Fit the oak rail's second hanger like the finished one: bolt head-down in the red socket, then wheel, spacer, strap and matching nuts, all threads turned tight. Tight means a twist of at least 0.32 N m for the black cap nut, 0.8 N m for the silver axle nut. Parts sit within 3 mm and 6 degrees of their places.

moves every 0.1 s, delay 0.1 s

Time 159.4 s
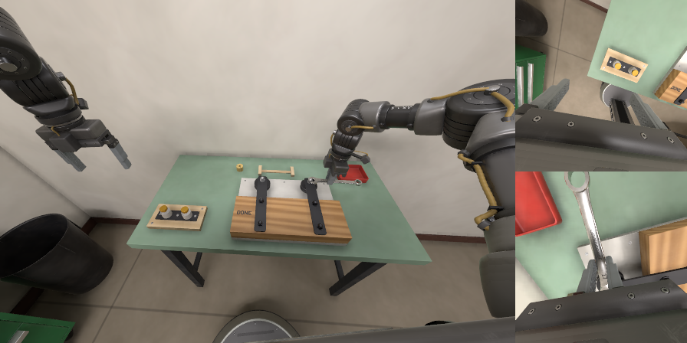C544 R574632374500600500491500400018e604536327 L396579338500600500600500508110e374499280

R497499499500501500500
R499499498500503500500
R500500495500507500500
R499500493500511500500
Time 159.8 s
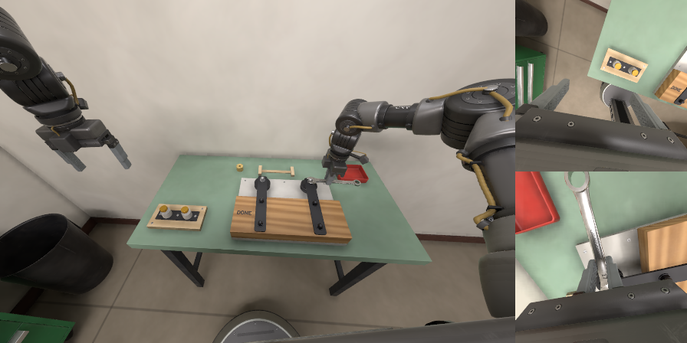C544 R573632374500600500490500400018e604536327 L396579338500600500600500508110e374499280

R499499491500514500500
R498499491500515500500
R498499491500515501500
R497500491499515501500
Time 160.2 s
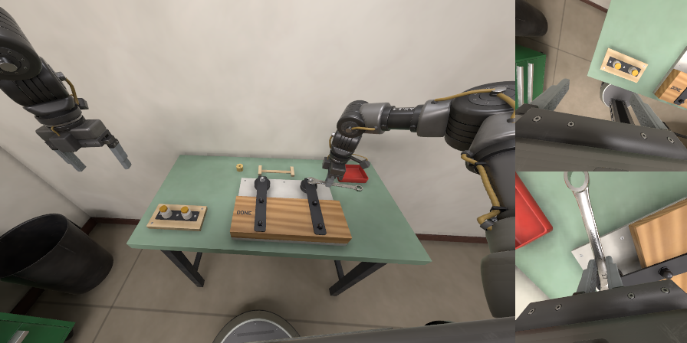C544 R572632370501600501472501404018e606537326 L396579338500600500600500508110e374499280

R497500492499514501500
R497499494499511500500
R498499495499508500500
R498500497
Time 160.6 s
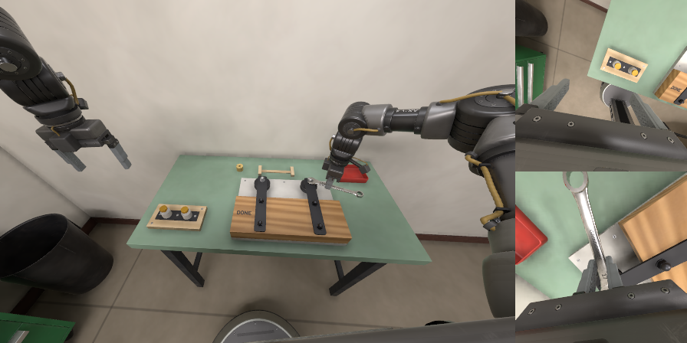C544 R572632368501600500457501410018e608537325 L396579338500600500600500508110e374499280

R499500498500504501500
R499500498
hold
hold
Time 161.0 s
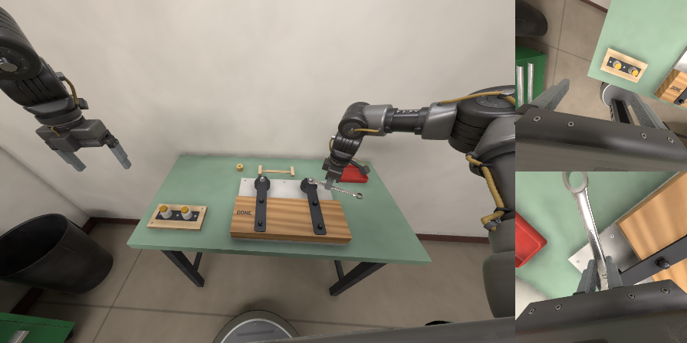C544 R572632367501600501454501411018e609538325 L396579338500600500600500508110e374499280

R500500501499498500500
R501500503499494500500
R502500507500488500500
R503499510500483500500
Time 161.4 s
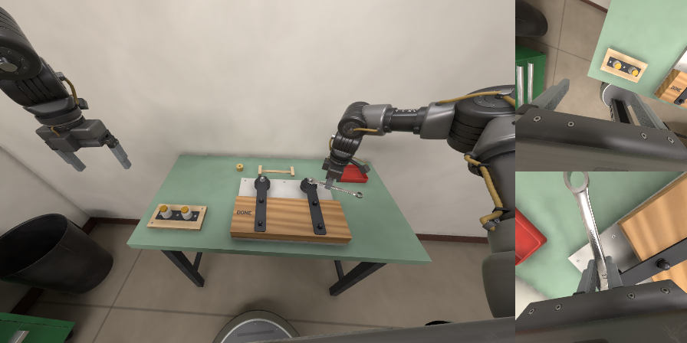C544 R572632368500600500459500409018e608538326 L396579338500600500600500508110e374499281

R503499511500481500500
R502499510500483500500
R501499507501488500500
R501499504501494500500
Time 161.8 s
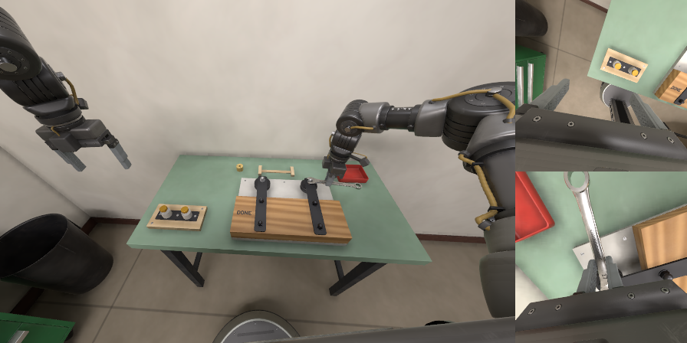C544 R573632372500600500484500401018e605537327 L396579338500600500600500508110e374499280

R503499502500497500500
R506499501
R510499501
R513499502
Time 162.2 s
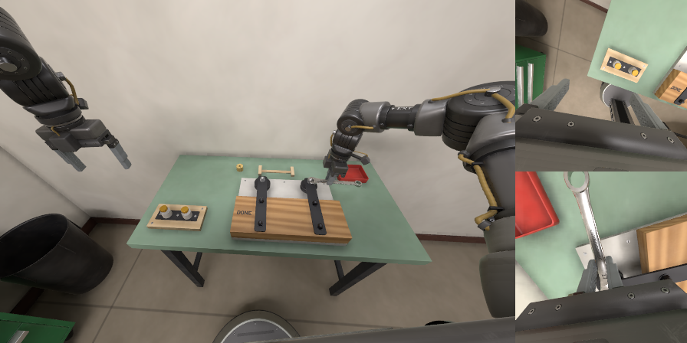C544 R574632373500600500488500401018e605537327 L396579338500600500600500508110e374499280

R511499501
R508498501
R504491500
R501484500500502500500
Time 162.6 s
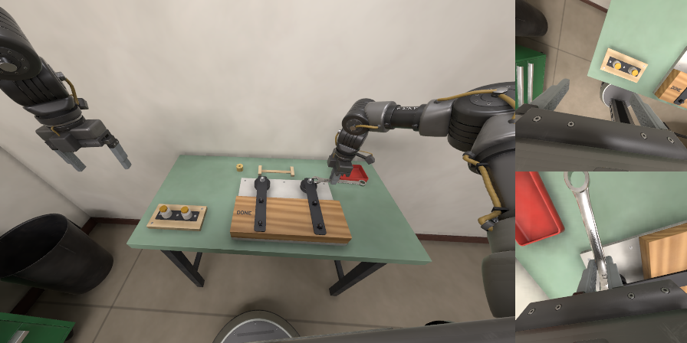C544 R578632374500600500488500401018e607537326 L396579338500600500600500508110e374499280

R501484498500509500500
R505489495500520500500
R511495491500536500500e514500492
R515498488500550500500e518503490
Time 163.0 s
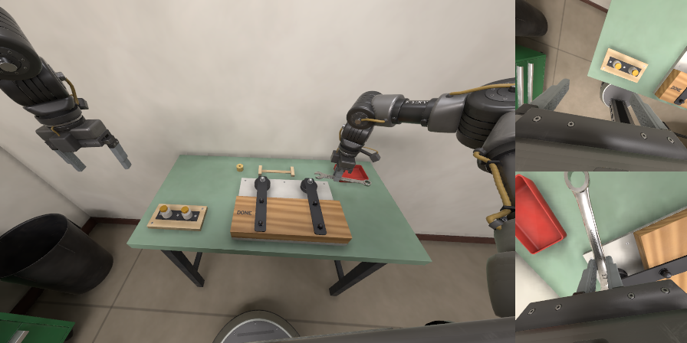C544 R580626373500600500474500403018e609534324 L396579338500600500600500508110e374499281

R518500486500556500500e522507488
R518499485500558500500e523509487
R518499484500558499500e519501487
R517500484500558499500e517498487
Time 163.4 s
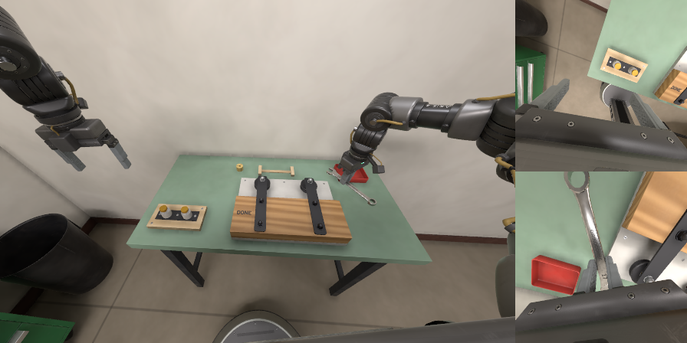C544 R587625367500600500409500458018e618536319 L396579338500600500600500508110e374499280

R518499485500558500500e518499486
R518500485500558500500e517498486
R518500485500558500500e517501486
R518500485500558500500e518505485
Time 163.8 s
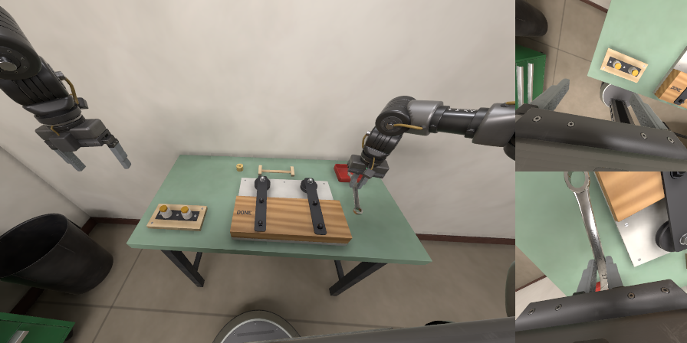C544 R595626361501600500408500540018e625536314 L396579338500600500600500508110e374499280

R518499485500559500500e517500484
R518499485500558500500e514497485
R517499485500557500500e515500484
R518499485499558500500
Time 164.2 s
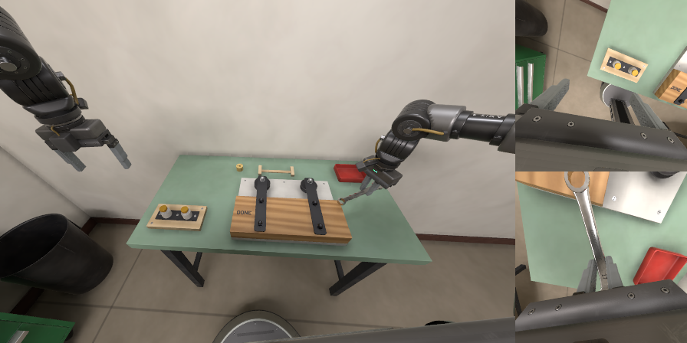C544 R603625355500600500469500595018e632536307 L396579338500600500600500508110e374499280

R518499485500558500500e514501484
R518500485500558500500e514499483
R517499485500558500500e514503483
R518501485500558500500e514508483
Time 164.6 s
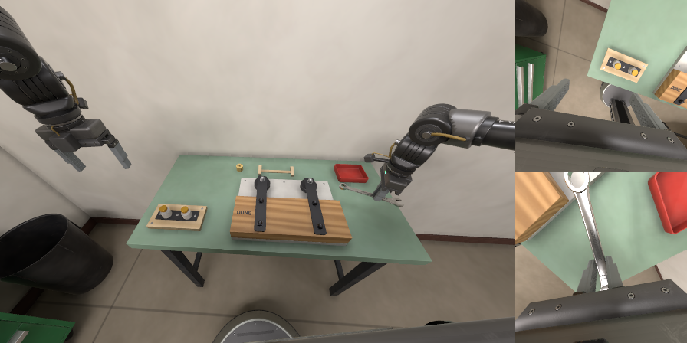C544 R610626348500600500551500586018e639537300 L396579338500600500600500508110e374499280

R516508487500554500500e513509484
R514518488500550500500e510512488
R509532492500534500500e505517495
R504543496500518500500e500522503
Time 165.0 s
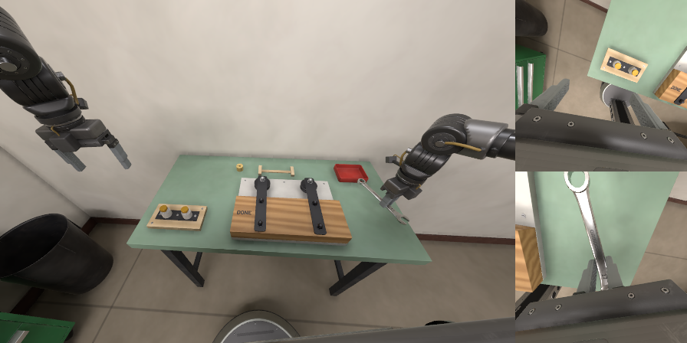C544 R616629344500600500594500535018e644541294 L396579338500600500600500508110e374499281

R502544499500507500500
R500535500
R500522500
R500511500
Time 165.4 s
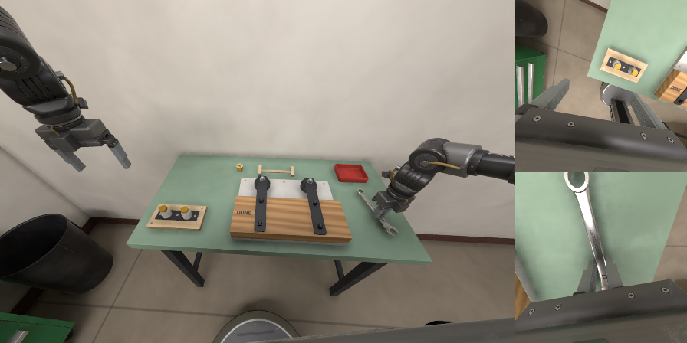C544 R617647342500600499598500519018e643549295 L396579338500600500600500508110e374499280

hold
hold
hold
hold
R499500500500500500511
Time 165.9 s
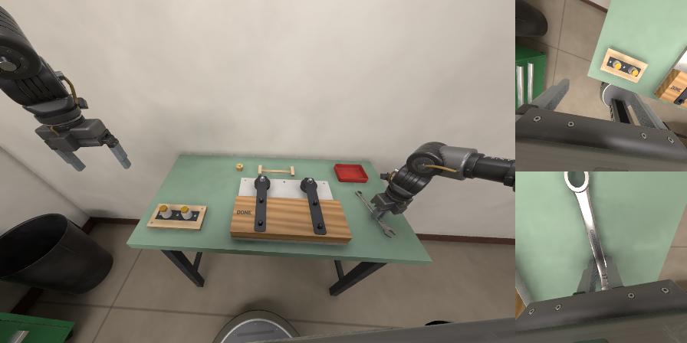C544 R617649343500600500598500519018e643551296 L396579338500600500600500508110e374499280

hold
hold
hold
R500495499
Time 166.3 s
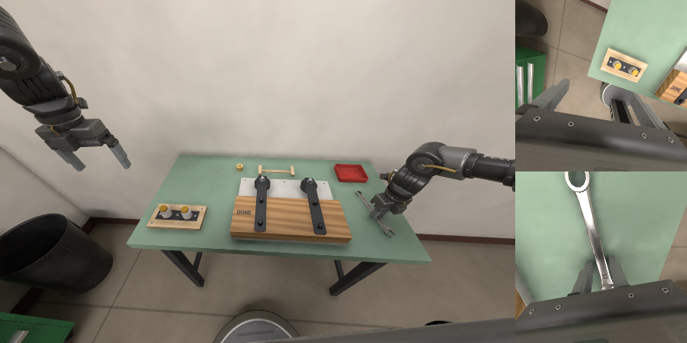C544 R617649343500600500598500519029e643551296 L396579338500600500600500508110e374499280

R501488499
R500473500
R500455500
R499443499e504473490
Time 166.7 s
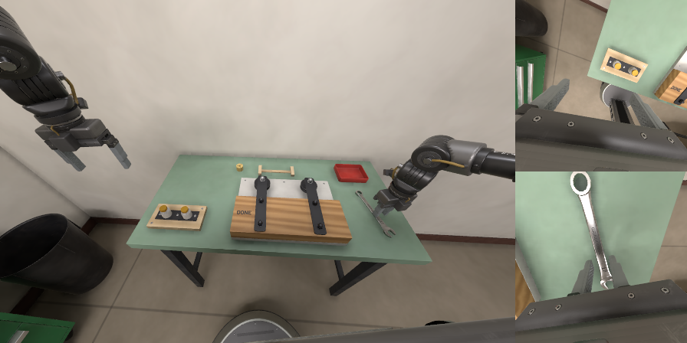C544 R617641342500600500598500519029e644548295 L396579338500600500600500508110e374499280

R497438496e502464490
R493438486e502461486
R486439473e503461480
R481449463e505468476
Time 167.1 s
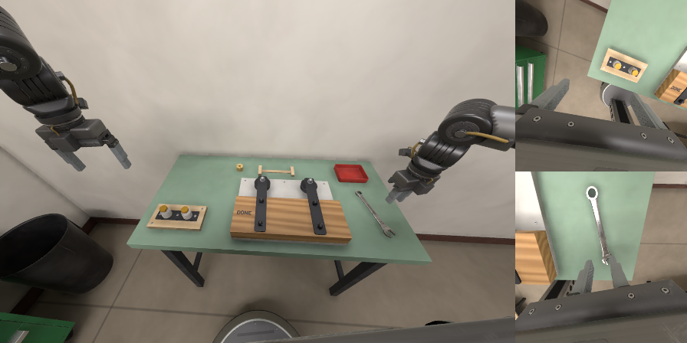C544 R615616339500600500598500519029e646535290 L396579338500600500600500508110e374499280

R479463459e505476477
R482479464e503483483
R489492476
R494499488499501500500
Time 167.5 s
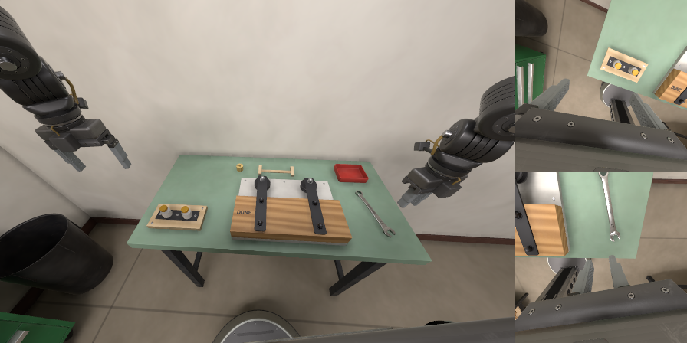C544 R608602325500600501598499519029e648525281 L396579338500600500600500508110e374499281

hold
hold
hold
hold
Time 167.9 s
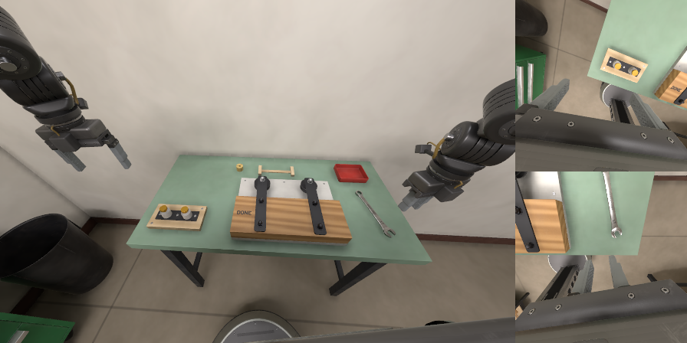C544 R607602322500600500598500518029e648524279 L396579338500600500600500508110e374499280

hold
hold
hold
hold
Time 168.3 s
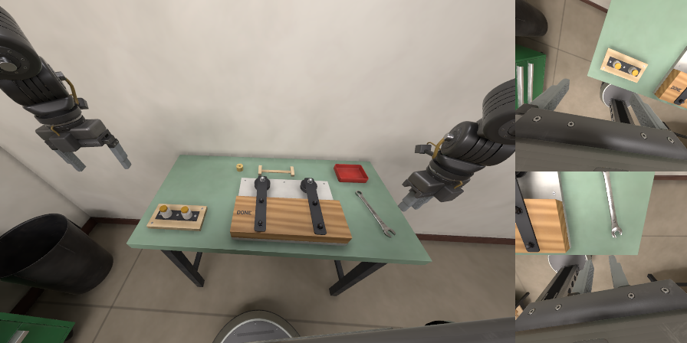C544 R607602322500600500598500518029e648524280 L396579338500600500600500508110e374499280

hold
hold
hold
hold
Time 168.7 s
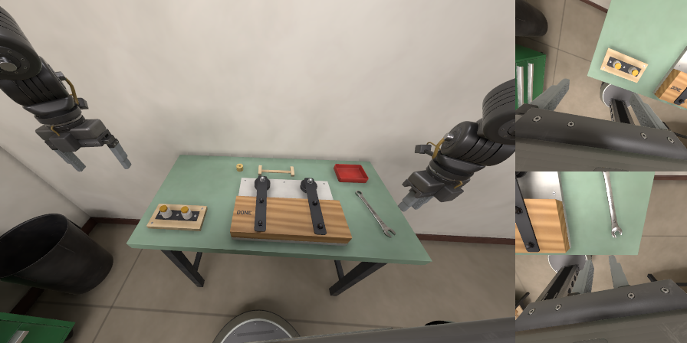C544 R607602322500600500598500518029e648524280 L396579338500600500600500508110e374499280

done
